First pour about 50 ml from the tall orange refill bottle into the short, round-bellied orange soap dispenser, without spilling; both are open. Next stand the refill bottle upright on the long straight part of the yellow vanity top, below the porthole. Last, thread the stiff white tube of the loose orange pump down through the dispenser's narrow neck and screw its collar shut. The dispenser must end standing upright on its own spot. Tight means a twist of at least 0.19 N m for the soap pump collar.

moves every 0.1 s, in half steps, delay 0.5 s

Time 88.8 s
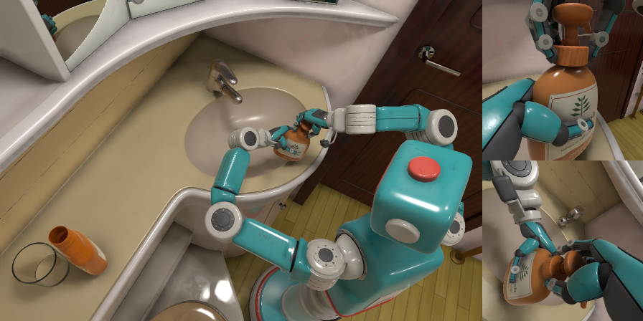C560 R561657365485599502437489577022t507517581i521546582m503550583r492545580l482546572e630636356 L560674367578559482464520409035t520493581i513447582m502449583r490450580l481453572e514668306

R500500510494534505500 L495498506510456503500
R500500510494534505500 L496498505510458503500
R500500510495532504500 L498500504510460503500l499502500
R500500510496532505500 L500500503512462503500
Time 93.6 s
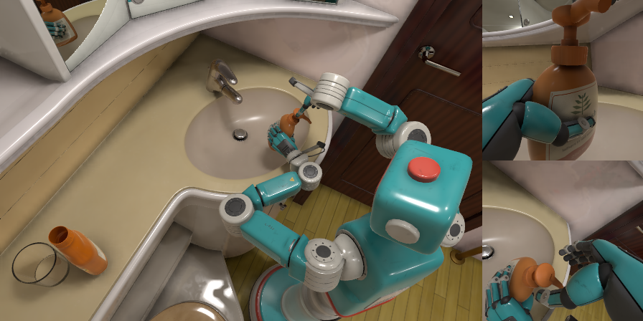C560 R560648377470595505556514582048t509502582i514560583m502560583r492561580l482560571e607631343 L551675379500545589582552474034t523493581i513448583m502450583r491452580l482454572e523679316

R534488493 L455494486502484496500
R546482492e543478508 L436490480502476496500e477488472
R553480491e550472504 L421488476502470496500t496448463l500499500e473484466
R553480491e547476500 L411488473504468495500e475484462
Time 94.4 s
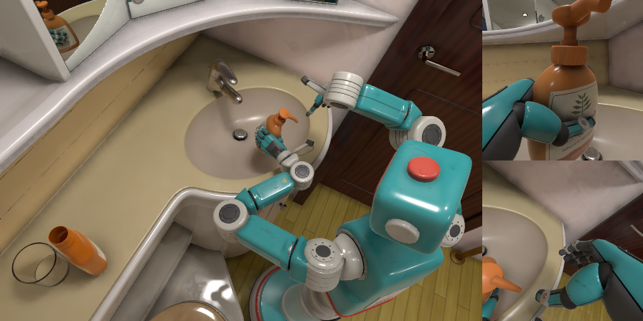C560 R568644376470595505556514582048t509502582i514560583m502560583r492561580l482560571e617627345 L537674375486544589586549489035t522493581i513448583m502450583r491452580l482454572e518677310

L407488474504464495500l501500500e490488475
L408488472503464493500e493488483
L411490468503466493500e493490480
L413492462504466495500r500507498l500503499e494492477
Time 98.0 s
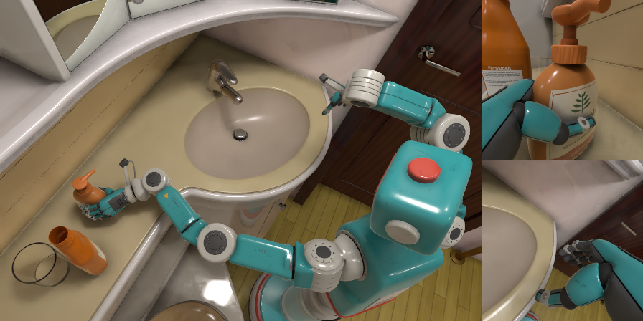C560 R574642375470595505556514582048t509502582i514560583m502560583r492561580l482560571e623624345 L435680323415548521537528589041t523496581i513444583m502446583r491448580l482451572e511670297

hold
Lt499497501
hold
hold
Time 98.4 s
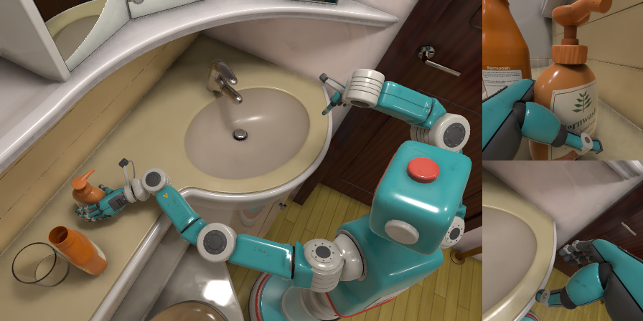C560 R574642375470595505556514582048t509502582i514560583m502560583r492561580l482560571e623624345 L434680324415548521537528588063t513512580i513431582m503430582r491431580l481433569e511670297

hold
L509498496
L516498495
L525496494
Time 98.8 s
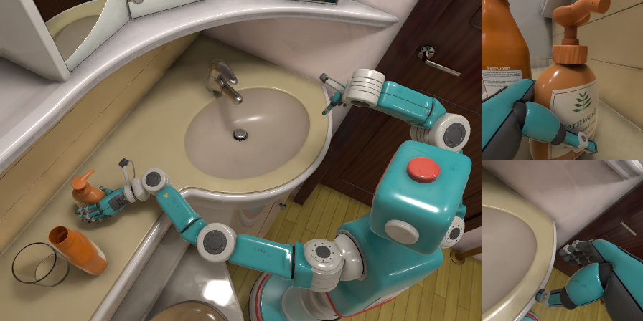C560 R574642375470595505556514582048t509502582i514560583m502560583r492561580l482560571e623624345 L434680324415548521537528588063t510508581i513430582m503430582r492430580l481431568e511670297

L537496490e494494465
L548496488
L555496487
L557490483
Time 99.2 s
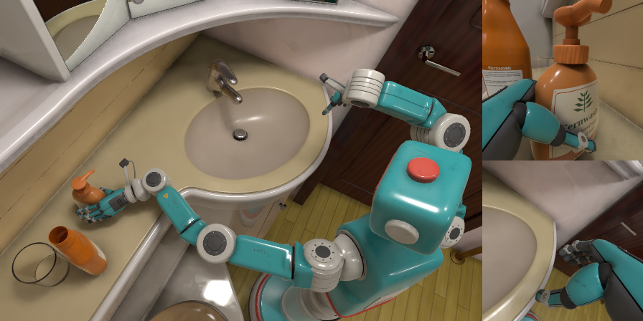C560 R574642375470595505556514582048t509502582i514560583m502560583r492561580l482560571e623624345 L435680323415548521537528588063t510508581i513430582m503430582r492430580l481431568e511671295

L556482475
L551472465
L547464459
L539464462
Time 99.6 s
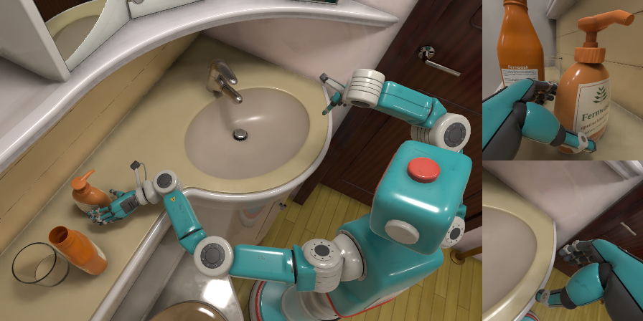C560 R574642375470595505556514582048t509502582i514560583m502560583r492561580l482560571e623623345 L444680322415548521537528589063t510508581i513430582m503430582r492430580l481431568e509669286

L529470469
L518482480
hold
L503496498
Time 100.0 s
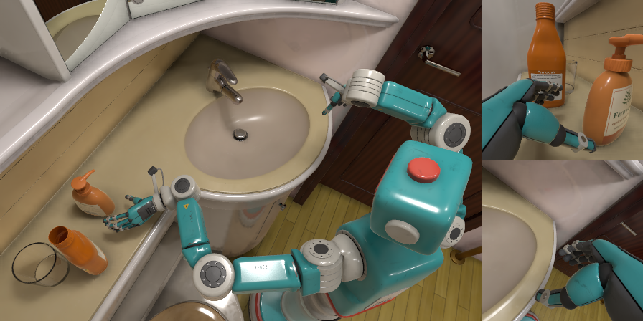C560 R574642375470595505556514582048t509502582i514560583m502560583r492561580l482560571e623623345 L454675315415548521537528589063t510508581i513430582m503430582r492430580l481431568e510664275

hold
L503498498
hold
hold
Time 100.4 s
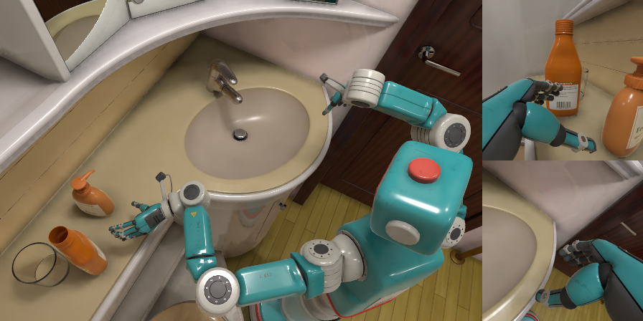C560 R574642375470595505556514582048t509502582i514560583m502560583r492561580l482560571e623624345 L458671311415548521537528589063t510508581i513430582m503430582r492430580l481431568e511660270

hold
hold
hold
hold
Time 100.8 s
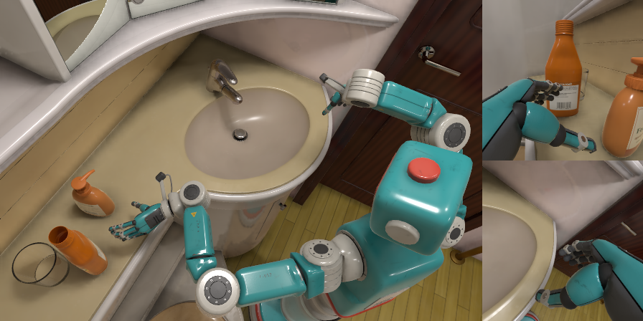C560 R574642375470595505556514582048t509502582i514560583m502560583r492561580l482560571e623624345 L458671311415548521537528589063t510508581i513430582m503430582r492430580l481431568e511660270

hold
hold
hold
hold
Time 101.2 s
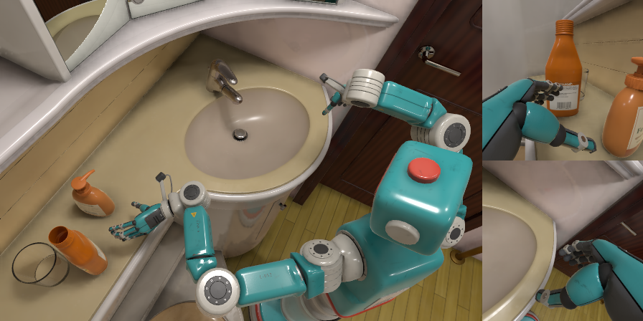C560 R574642375470595505556514582048t509502582i514560583m502560583r492561580l482560571e623624345 L458671311415548521537528589063t510508581i513430582m503430582r492430580l481431568e511660270

hold
hold
hold
hold
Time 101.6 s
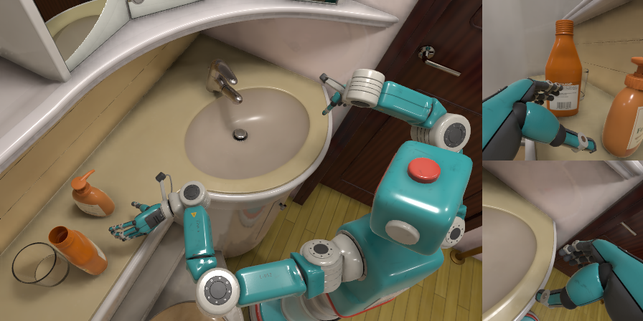C560 R574642375470595505556514582048t509502582i514560583m502560583r492561580l482560571e623624345 L458671311415548521537528589063t510508581i513430582m503430582r492430580l481431568e511660270

hold
hold
hold
hold
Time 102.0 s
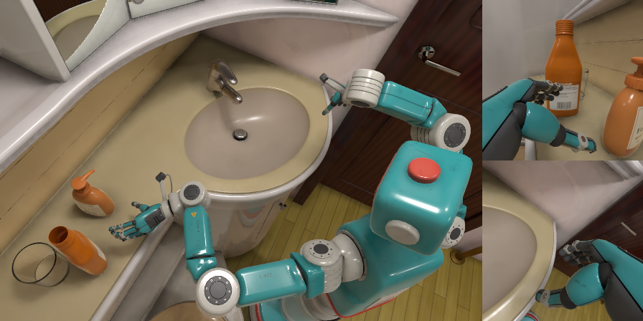C560 R574642375470595505556514582048t509502582i514560583m502560583r492561580l482560571e623624345 L458671311415548521537528589063t510508581i513430582m503430582r492430580l481431568e511660270

done
